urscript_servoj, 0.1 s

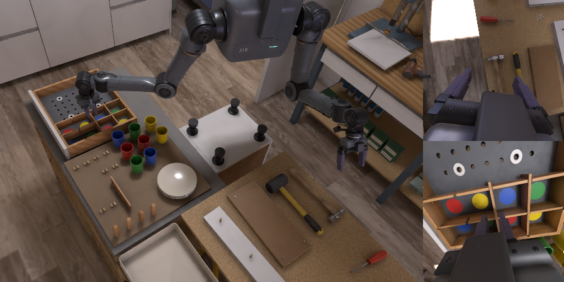R joints -6 15 112 75 -8 -91 58, -127 -704 113, -1 0 -100, -33 94 0, 26. L joints 10 -3 8 110 -3 -90 -6, 558 280 305, 50 0 -87, 0 -100 1, 94. Torso joints 579. Camera 1136 -646 1443, -57 27 -78, 30 95 11
servoj([-0.1087, 0.2605, 1.9476, 1.3105, -0.1464, -1.5878, 1.0158]) # right
rq_move(184) # right
servoj([0.1748, -0.0542, 0.1359, 1.9253, -0.0453, -1.5731, -0.0988]) # left
rq_move(0) # left
set_torso([0.579])

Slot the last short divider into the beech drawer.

servoj([-0.0611, 0.2089, 1.8455, 1.4183, -0.1076, -1.6361, 1.0716]) # right
rq_move(174) # right
